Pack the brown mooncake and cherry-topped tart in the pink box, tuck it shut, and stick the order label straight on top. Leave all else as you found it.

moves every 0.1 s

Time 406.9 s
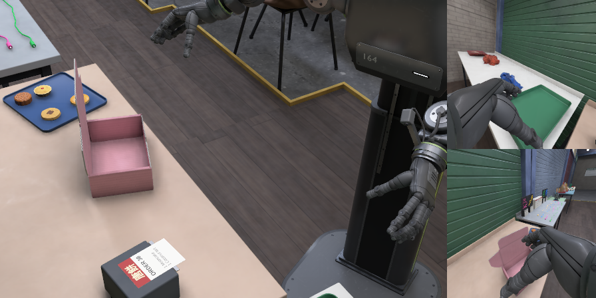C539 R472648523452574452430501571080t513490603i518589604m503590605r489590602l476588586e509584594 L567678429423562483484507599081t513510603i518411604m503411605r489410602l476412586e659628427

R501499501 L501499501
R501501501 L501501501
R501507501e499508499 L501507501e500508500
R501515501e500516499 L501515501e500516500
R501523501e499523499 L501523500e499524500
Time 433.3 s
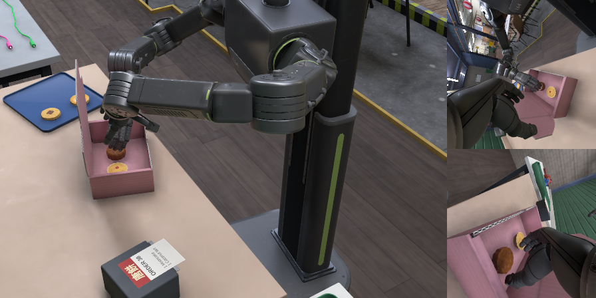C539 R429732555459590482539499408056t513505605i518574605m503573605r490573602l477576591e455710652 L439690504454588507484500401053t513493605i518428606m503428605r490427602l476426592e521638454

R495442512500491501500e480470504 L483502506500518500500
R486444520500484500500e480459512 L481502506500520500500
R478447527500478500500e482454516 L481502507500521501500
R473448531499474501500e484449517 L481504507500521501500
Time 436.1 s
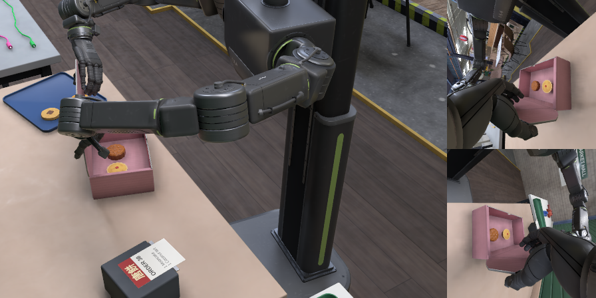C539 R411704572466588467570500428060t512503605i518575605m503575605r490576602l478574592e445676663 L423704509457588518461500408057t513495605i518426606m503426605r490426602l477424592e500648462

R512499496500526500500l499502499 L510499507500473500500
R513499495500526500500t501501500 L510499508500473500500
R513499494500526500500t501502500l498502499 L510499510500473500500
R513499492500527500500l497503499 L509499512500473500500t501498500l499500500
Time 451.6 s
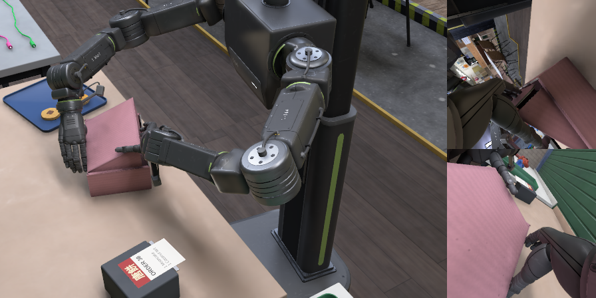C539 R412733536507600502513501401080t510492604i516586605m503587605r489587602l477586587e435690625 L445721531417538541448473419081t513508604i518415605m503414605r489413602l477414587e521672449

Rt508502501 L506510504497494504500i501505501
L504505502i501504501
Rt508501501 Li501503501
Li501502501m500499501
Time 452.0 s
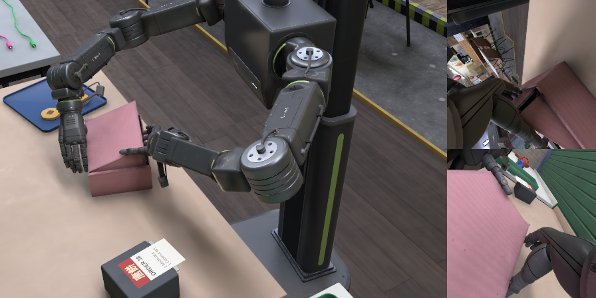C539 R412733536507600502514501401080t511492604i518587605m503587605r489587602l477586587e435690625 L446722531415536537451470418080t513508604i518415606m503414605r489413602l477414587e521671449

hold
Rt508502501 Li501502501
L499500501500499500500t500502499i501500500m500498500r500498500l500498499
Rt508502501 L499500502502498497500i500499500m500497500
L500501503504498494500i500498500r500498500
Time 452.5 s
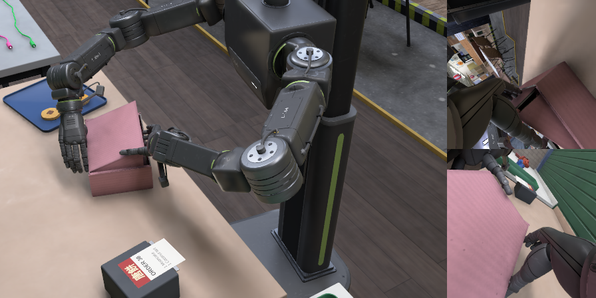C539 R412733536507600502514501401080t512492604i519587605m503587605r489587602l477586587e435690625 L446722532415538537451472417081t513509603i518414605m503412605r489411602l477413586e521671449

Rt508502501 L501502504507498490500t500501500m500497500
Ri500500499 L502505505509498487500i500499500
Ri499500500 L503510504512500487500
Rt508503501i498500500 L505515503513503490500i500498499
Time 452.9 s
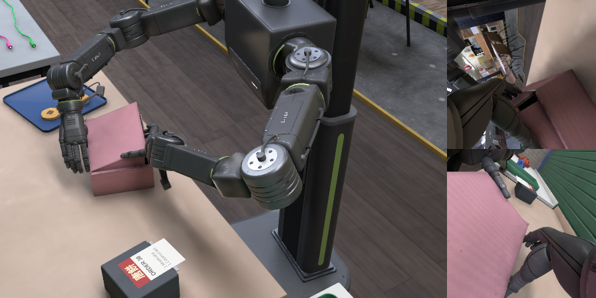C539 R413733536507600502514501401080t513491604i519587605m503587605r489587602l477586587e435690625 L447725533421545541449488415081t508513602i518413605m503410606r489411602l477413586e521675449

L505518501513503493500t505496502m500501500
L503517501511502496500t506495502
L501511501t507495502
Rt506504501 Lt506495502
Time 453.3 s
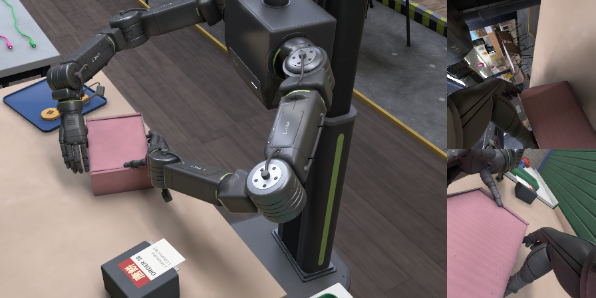C539 R413733536507600502514501401080t515491604i518587605m503587605r489587602l477586587e435690625 L449730533424544548447500415081t509512602i518412604m503411606r489411602l477413586e524684450

Rt505504501 Lt507495502
L500501501501500499500t508494502
Rt504504501
R501500501t502507502i500499500m500498500r500499500 L501500501t507490503i499504501m500502500r500502500l500502501
R499493502t499511501i500493500m500492500r500493500l500496502 L506494500499501500500t504494502i499511501m500507500r500507500l500506503
R497482504499499500500t499514501i500489500m500488500r500489500l500493503 L512487498496502502500i500515501m500511500r500511500l500508504
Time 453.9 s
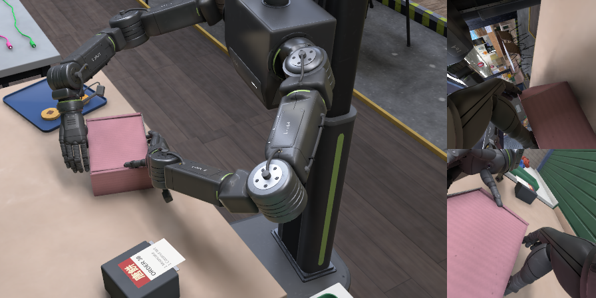C539 R413733536507600502514501401075t514496605i518584606m503584605r489585602l477585587e435690625 L449729532424544547447499415081t510510603i518416605m503413606r489414602l477415587e525684450

R503472509498497503500i500489500m500488500r500489500l500494503 L518483489492503505500i500504501m500511500r500511500
R515466514497495508500t499508499i500489500m500488500r500489500l500494503 L522483479487504508500i500495500m500511500r500511500l500507503
R534473518495493513500t500509499i500489500m500489500r500489500l500490502 L525489466481506512500m500512499r500511500l500510502
R551485521494491517500t500503500i500498500m500498500r500493500l500489502 L525495457477507514500m500512500r500511500l500511501
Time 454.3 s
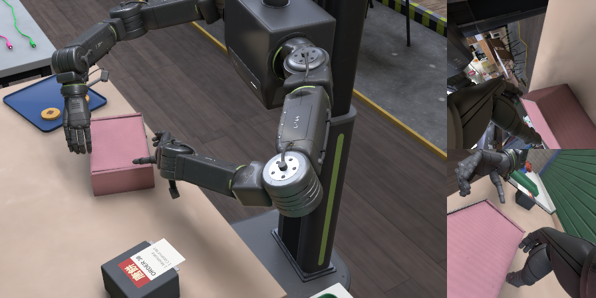C539 R416723540498600499519499402047t513509605i518569606m503568605r489570602l477576591e435686632 L456724526422543544444482419070t513506604i518418606m504428605r489428602l477425592e533676447

R562494523493490520500t501515498i500492499m500496499r500495500l500491500 L526500450474507516500m500512500r500512500l500512500
R566498523493490520500t500502500i500497500m500498500l500499500 L526501447472507516500t500494501i500502500m500501500r500498500l500499500
R558503520493491517500t500507499i500495499m500496499l500498500 L526502446472508516500t500478501i500511501m500501499r500495500
R547510515495493513500t499497500i500501500m500499500 L526502446472508516500t499496500i500503500m500504500r500505500l500504500
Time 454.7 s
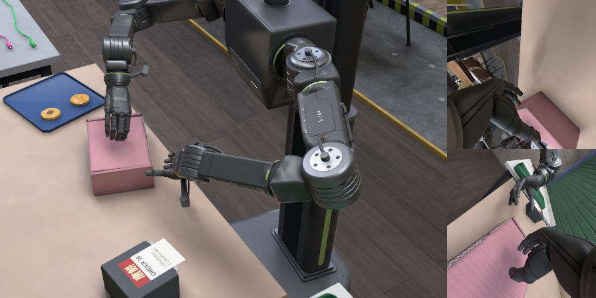C539 R437722547475596489530497405035t513517604i518563605m503565605r490565603l477568592e439687646 L464724507417540538445448435057t513498606i518421606m504436605r489432603l477430592e550670445

R529516510497495508500i500501500 L526502445472508517500t500497499i500506499m500505500r500505500
R514517505t500497501 L526502445471507517500t500497499i500508499m500504500r500505499l500509500
R505516502e503505502 L526502445471507517500t500492499i500510499m500502500r500504499l500504500
R502512501 L526502445471507516500t500490500i500512500
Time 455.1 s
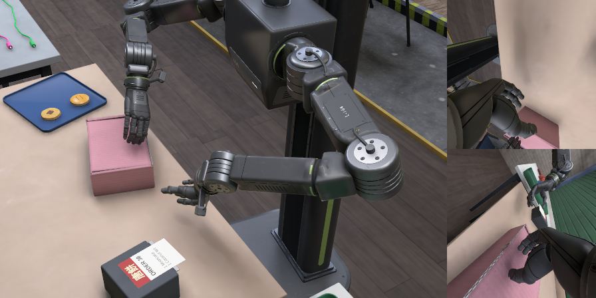C539 R444727549469594486534497406037t513514605i518564605m503565605r490565603l477567592e442691650 L473725488412534534454419463043t513491605i518431605m504441605r489439602l477439592e569667448

R501507501 L526502446472508516500t500488500i500511500m500501500r500503500e547497519
Rt501500500e501504500 L524503447473508516500t501489498i500505499m500504499e543499520
Rt502500500 L519505451476507514500t500499500i500501500m500501500e534500518
Rt503500500 L512506456480505512500t500498500i500502500e522499512
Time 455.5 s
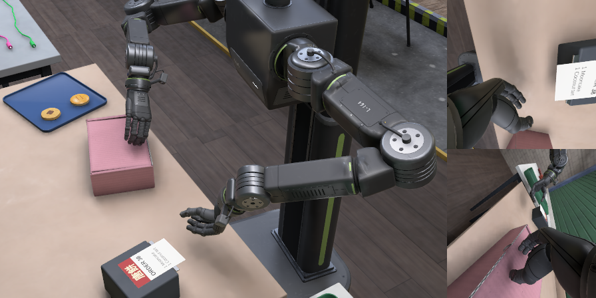C539 R444727549468594486534497406038t511514604i517564605m503565605r490565603l477567592e442691650 L481725469409527532470405495025t513480604i518440605m504444605r489442602l477440592e584666454

L503509466486503508500t500489498i500506500m500502500e506500504
Ri502500501 L495511475492501504500t500499500i500500501m500499500e495501497
Rt504501500 L493508486t500501500i500500501e491502495
L495504494i500499500
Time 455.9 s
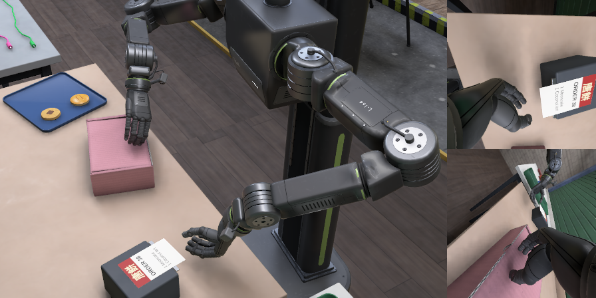C539 R444727549469594485534497406038t511514604i517564605m503565605r490565603l477567592e442691650 L481729459408524532477403508023t513477604i518441606m504443605r489442602l477440592e584667454

Rt504501500i502501501
hold
Rt505502501
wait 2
L499499501
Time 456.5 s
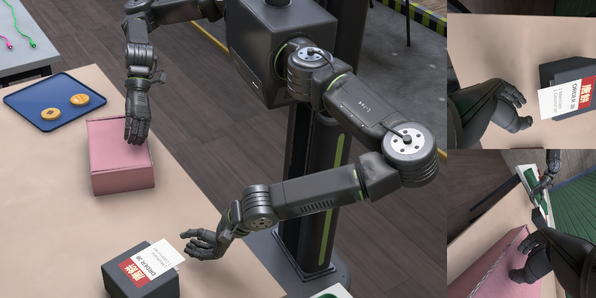C539 R444727549469594485535497406037t511514605i517564606m503565605r490565603l477567592e442691650 L480729459408524531477403508024t513479604i518442605m504442605r489442602l477440592e584667454

Rt505502500i502502500
Rt506502500
hold
L500499501
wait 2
R499495501t506501500 L495499496
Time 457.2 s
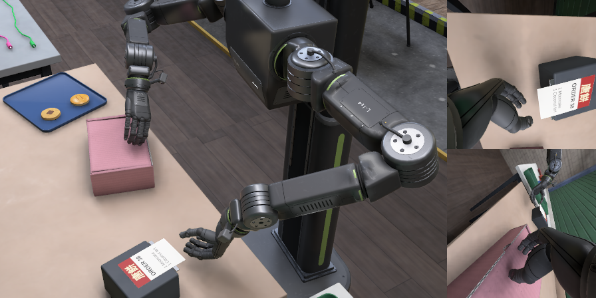C539 R444727549468594486534497406037t512514605i518564605m503565605r490565603l477567592e442691650 L480729459408524531477403508024t513479604i518442605m504442605r489442602l477440592e583667454

R497483504500501499500 L490499492
R487471514500505500500e499479513 L486499488
R478465525500508500500t498500500i499499500e503473523 L485499488
R474469529500509500500t496499500e507477526 L486499489
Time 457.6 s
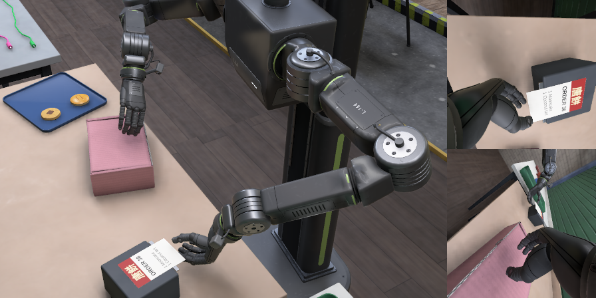C539 R440720553468594487530497405037t517515605i519565606m503565605r490565603l477567592e442685654 L476729455408524532477403507024t513479604i518442605m504442605r489442602l477440592e580667452

R477477526500508500500t496499500e508484522 L487499491
R486487516500505500500 L492499494
L496499497
R499498502500501500500t499500500
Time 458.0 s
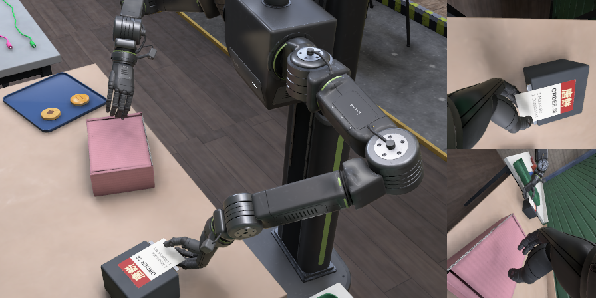C539 R434714559468594490523497403037t513514605i518565606m503565605r490565603l477567592e444681660 L472729452408524532477403508024t513479604i518442605m504442605r489442602l477440592e576667450

hold
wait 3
R500500502
R500501502
hold
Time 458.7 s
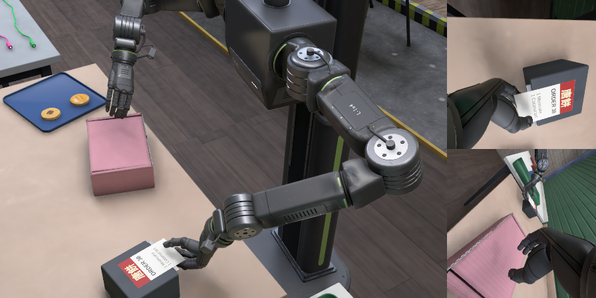C539 R433714559467594490523497403037t513515605i518565606m503565605r490565603l477566592e444681660 L472729452408524531477403508024t513479604i518442605m504442605r489442602l477440592e576667450

hold
hold
Lt500498500i500502500m500502500r500502500l500502500
Lt500496500i500504500m500504500r500505500l500505500
Li500504500m500504500
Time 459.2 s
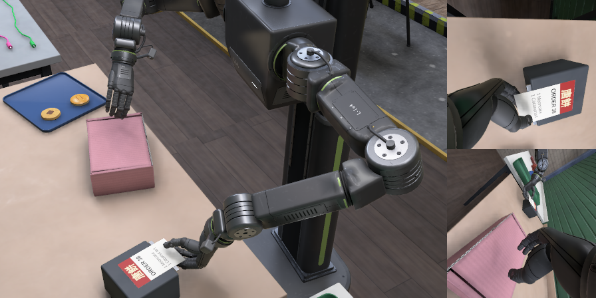C539 R433714560467594490523497403037t513515605i518565606m503565605r490565603l477567592e444681660 L472729452408524531477403508019t513476604i518445605m504445605r489445602l477443592e576667450

Lt500497500i500504500m500504500r500505500l500505500
Lt500497500i500504500m500504500r500505500l500506500
Li500504500m500504500r500505500l500506500
Lt500497500i500505500m500504500r500505500l500506500
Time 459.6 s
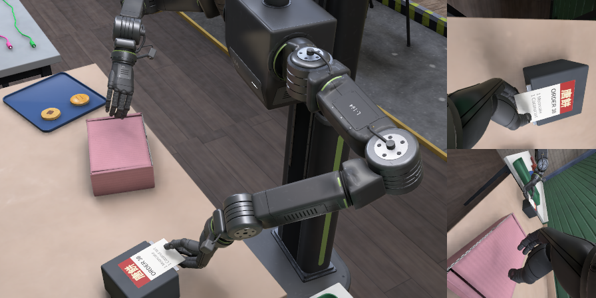C539 R433714560467594490523497403037t513515605i518565606m503565605r490565603l477567592e444681660 L472729452408524531477403508011t513473604i518449605m504450605r489451602l477450592e576667450

Lt500497500i500505500m500505500r500505500l500506500
Lt500497500i500505500m500505500r500505500l500506500
Lt499497500i500505500m500505500r500505500
Lt499497500i500505500m500505500
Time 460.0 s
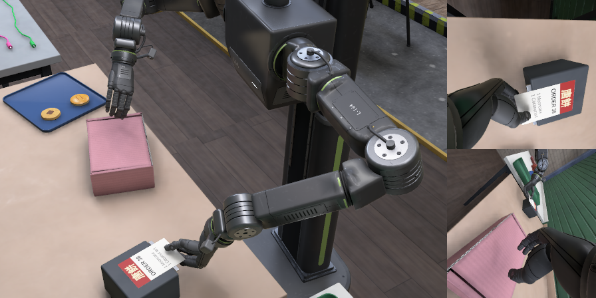C539 R433714560467594490523497403037t513515605i518565606m503565605r490565603l477566592e444681660 L472729452408524531477403508002t513470604i518455606m504456605r489457602l477456592e576667450

Lt500496500
L501498501t500496500
L501490501t500499500r500502500l500502500
L501480501t501495498i500505498m500501499r500504500l500504500
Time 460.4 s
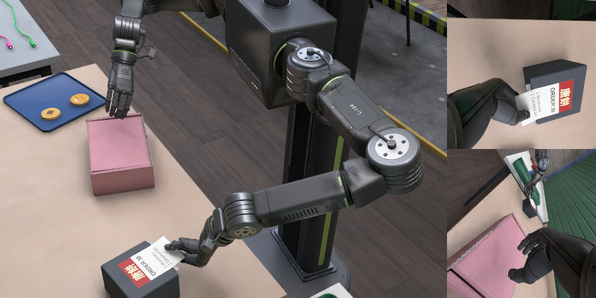C539 R433714559468594490523497403037t513515605i518565606m503565605r490565603l477567592e444681660 L472727452408524531477403508000t513468605i518456606m504458605r489459602l477457592e576667450

L500470503499501500500t501492497i499507498m500502499
L498466509499502501500t500493497i499508497
L492472527500505501500t500494498i499505498m500503499
L486482544500508500500m500504498
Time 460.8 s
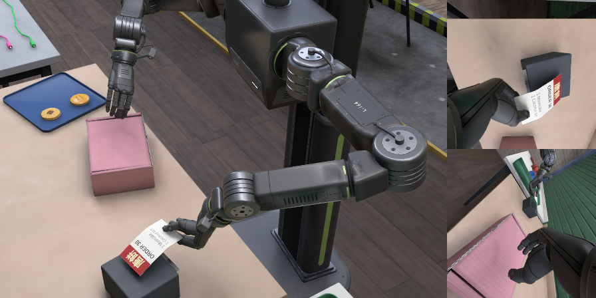C539 R434714560467594490523497403037t513515605i518565606m503565605r490565603l477566592e444681660 L471717458409524534478403509000t512467604i517458605m503458605r489462602l477460592e578666451

L481491558500510500500t501493498
L479496564500511500500
L478497567500512500500t501492498
L478498567500512500500i500505498
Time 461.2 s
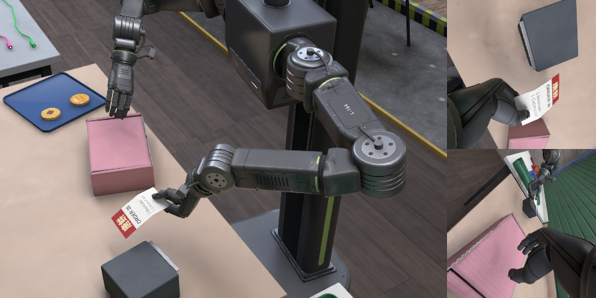C539 R433714560467594490523497403037t513515605i518565606m503565605r490565603l477566592e444681660 L463716480415525546478403512000t513467604i517458605m503458605r489462602l477460592e569667448

L478498567500512500500e449500488
L478498567501512501500e444498491
L479498566500512501500
R500500500 L479498566500512500500
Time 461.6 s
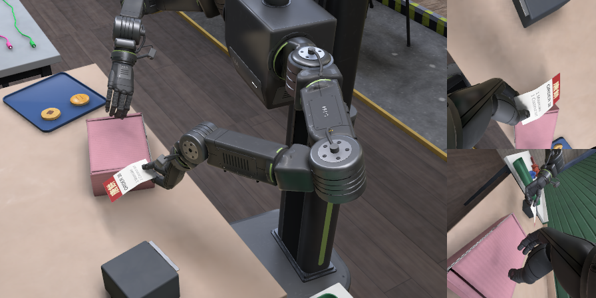C539 R433714560467594490523497403037t513515605i518565606m503565605r490565603l477567592e444681660 L456715504422524558481403515000t513467604i518458605m503458605r489462602l477460592e550666445

R496501494 L479498566500512500500
R492503488 L479499566500511500500e430501510
R488504482 L480500565500510500500e432503515
R486505479 L482502562500508500500e435504520
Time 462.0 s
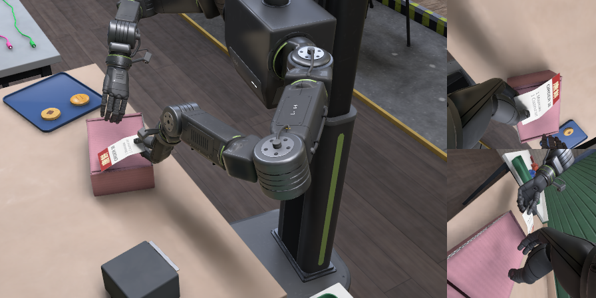C539 R430715555468594490523497403037t513515605i518565606m503565605r490565603l477566592e442682656 L448715527430525567482403518000t513467604i518458605m503458605r489462602l477460592e525667447

R485505477 L485504559e440508524
R485505477 L488506554e448511524
R486504478 L491506544501501501500e459511523
R488503481 L494505533e470510520
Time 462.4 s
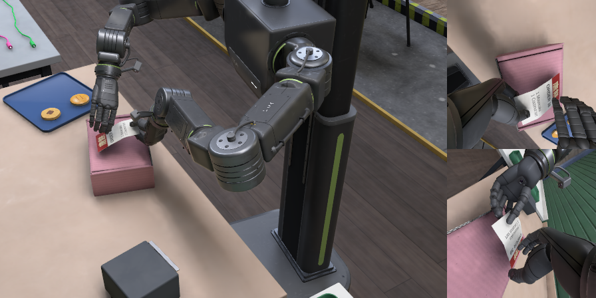C539 R424717547468594490523497403037t513515605i518565606m503565605r490565603l477566592e439684648 L444717545432524570483403518000t513467604i518458605m503458605r489462602l477460592e506670456

R493502488 L497503519e483506512
Le493503505
L501500502500500500500t499492497
hold
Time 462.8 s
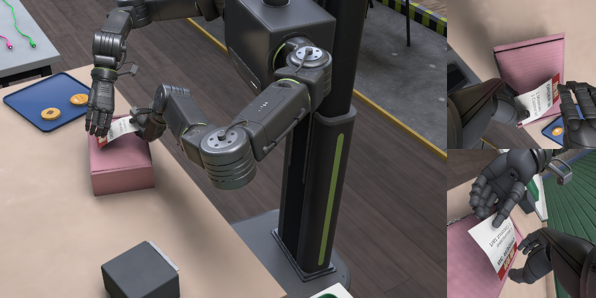C539 R423718545468594490523497403037t513515605i518565606m503565605r490565603l477566592e438685645 L443718549433524570484403518000t513467604i518458605m503458605r489462602l477460592e502672459

hold
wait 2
R501499499
hold
hold
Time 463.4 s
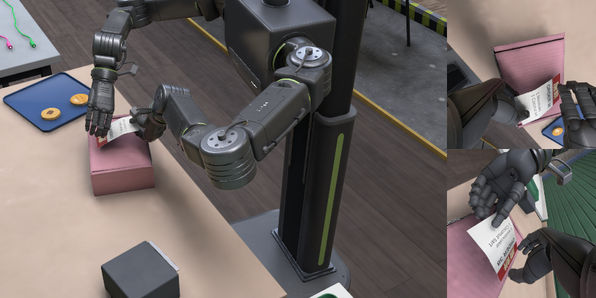C539 R423718545468594490523497403037t513515605i518565606m503565605r490565603l477566592e438685645 L443718549433524570483403518000t512467604i518458605m503458605r489462602l477460592e502672459

R502499500
hold
hold
hold
R501502500 L500502499501501500500
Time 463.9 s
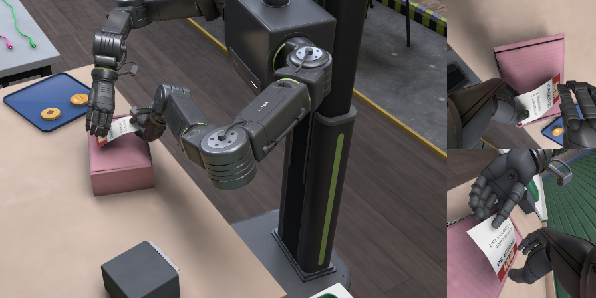C539 R423718545467594490523497403037t513515605i518565606m503565605r490565603l477566592e438685645 L443718549433524570483403518000t512467604i518458605m503458605r489462602l477460592e502672459

R501505500 L498505498503501501500
R501508500 L496507498504502501500
R501509500 L496508498504502501500
R501511500 L497507498503501501500
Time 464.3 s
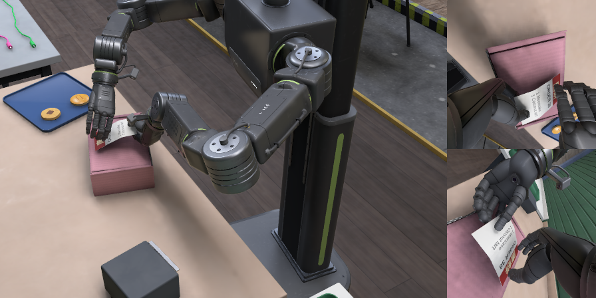C539 R423720545468594490523497403037t513515605i518565606m503565605r490565603l477566592e438686645 L442720548434520572485402514000t512467604i518458605m503458605r489462602l477460592e503674458

R501513500 L498505499
R501514500 L498502500
R501514500 L497501500
R501514500 L497500500
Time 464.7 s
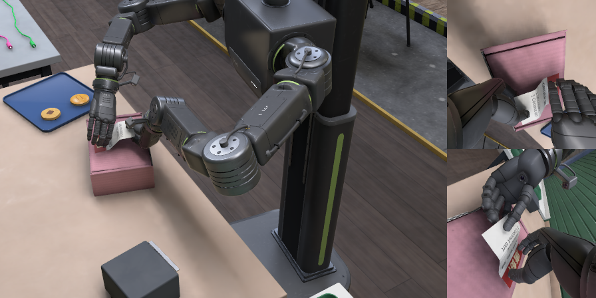C539 R423726544468594490523497403037t513515605i518565606m503565605r490565603l477566592e439688645 L440721548434519572485402513000t512467604i518458605m503458605r489462602l477460592e504675458

R501513500
R501509500
hold
R500507501
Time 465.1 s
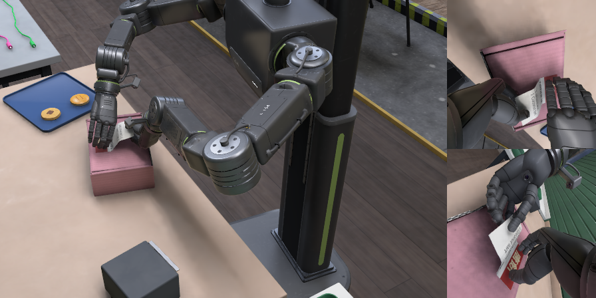C539 R423727544467594489523497403037t511514604i517564605m503565605r490565603l477566592e439689645 L440721548434519572485402513000t513467604i518457606m503459605r489462602l477460592e503675459

Rt502500500
hold
Lt500495498i499506498
Rt503501500 Lt500498500i500502500m500501500
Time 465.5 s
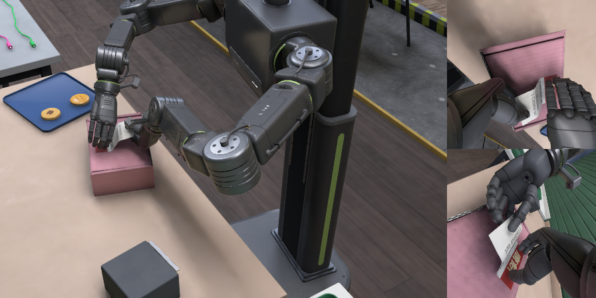C539 R423727544467594489523497403037t511514604i517564605m503565605r490565603l477566592e439689645 L440721548434519572485402513000t513467604i518457606m503459605r489462602l477460592e503675459

Lt500501500i500499500m500499500r500499500
Lt500501500i500498500m500498500r500498500l500498500
Lt500502500i500495501m500498500r500497500l500497500
Rt504501501i502501501 Li500495500m500497500r500497500l500496500
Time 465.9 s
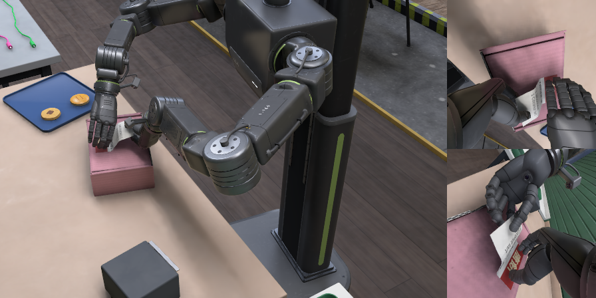C539 R423727544467594489523496403037t511514604i517564605m503565605r490565603l477566592e439689645 L440721548434519572485402513000t513470605i518457606m503457605r489460602l478458592e503675458

L500500500t500505500i500490500m500493500r500493500l500494500
Lt500505500i500491499m500491500r500490500l500490500
Lt500503500i500487498r500492500l499490500
R500507500t504500500i502501500 Li500491497r500493500l500495500
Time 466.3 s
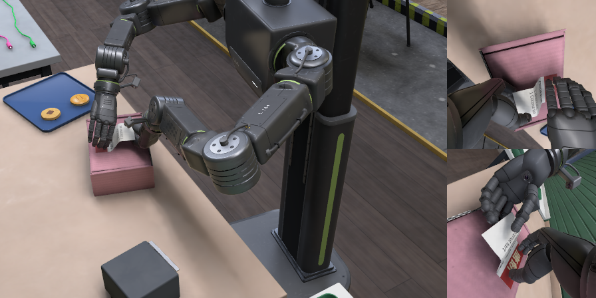C539 R423726545467594489523497403037t512515605i517565606m503565605r490565603l477566592e439689645 L440721548434519572485402513015t513474605i518445605m503448605r489450602l477448592e503675459

Li500496499m501498500l500496500
Rt505500500 L502499499i500503501l500498500
Ri502501500 L504498500
L504499500i500504501m500499500
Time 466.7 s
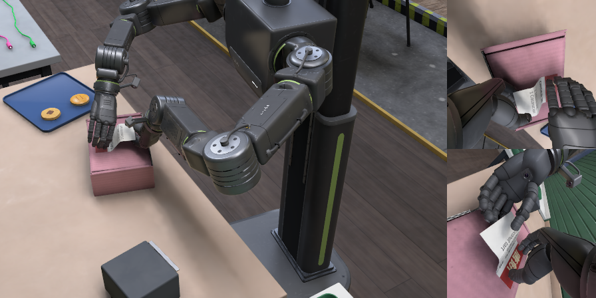C539 R423727544467594489523497403037t512515604i518565605m503565605r490565603l477566592e439689644 L441721548434519572485402513015t513474605i518446605m504446605r489447602l477446592e503675458

L504499500
L504499500m500501500
hold
L503500500m500501500
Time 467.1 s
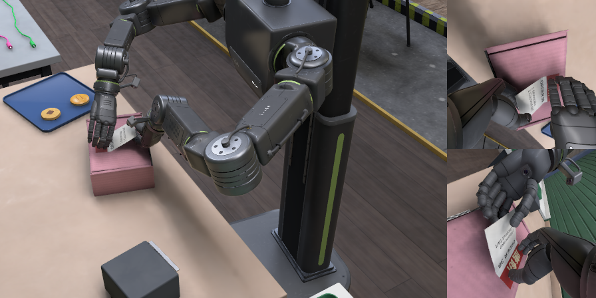C539 R423727544467594489523497403037t512514604i518564605m503565605r490565603l477566592e439689644 L442721548434519572485402513014t513474605i518447605m504447605r489447602l477446592e504675458

L503500500
Rt505500501 L504500501
Ri502501501 L503500501
L503500501
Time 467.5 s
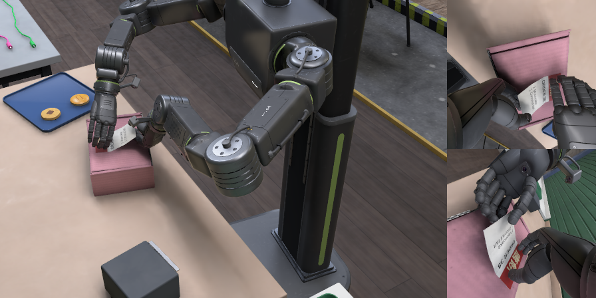C539 R423726544467594490523497403038t512514605i518564605m503565605r490565603l477566592e439689644 L443721548434519572485402513014t513474605i518448605m504447605r489447602l477446592e504675458

L503500501
Ri501501501 L503500501
L503500501
hold
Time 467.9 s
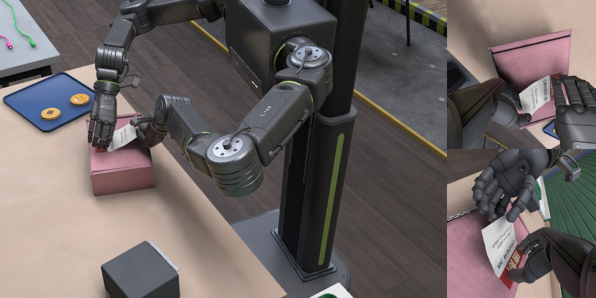C539 R423726544467594489523497403037t512514605i518564606m503565605r490565603l477566592e439689644 L444721548434519572485402513013t513474605i518448605m504448605r489447602l477446592e505676458

hold
Rt505501499i500501500
Lm499499500
hold
Ri501501500
L501499500m500498501
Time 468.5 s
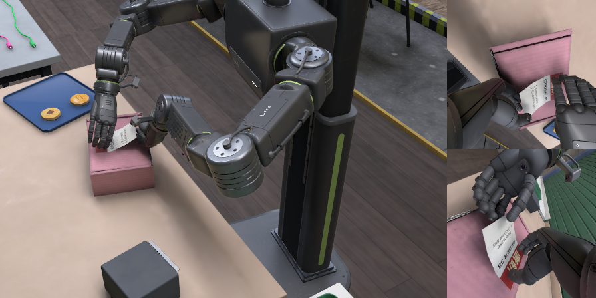C539 R423727544467594489523496403038t513514604i518564605m503565605r490565603l477566592e439689645 L444721548434519572485402513013t513474605i518448605m503449605r489447602l477446592e505676458

L502499500
Rt505501501 L503499500
L504499500
L504499501
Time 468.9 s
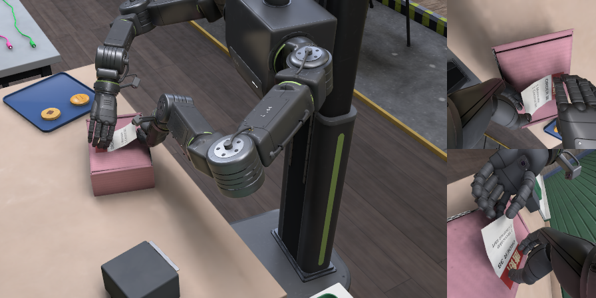C539 R423727544467594489523497403037t513514604i518565605m503565605r490565603l477566592e439689644 L445720549434519572485402513014t513474605i518448605m503447606r489447602l477446592e505676457

L504499501m500501500
hold
hold
Ri500501501
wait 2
